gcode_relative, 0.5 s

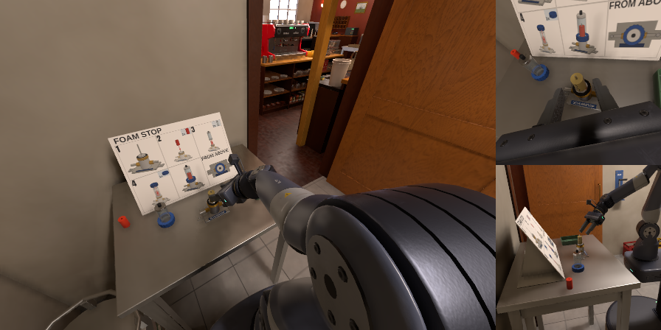R 435 30 127, 66 40 -64, 51 -86 0, 48. Camera 18 117 580, 70 -33 -63, -43 -91 0

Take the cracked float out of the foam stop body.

G91 G1 X14.8 Y10.7 Z-15.6 A0.2 B0.4 C0.0 S48.3
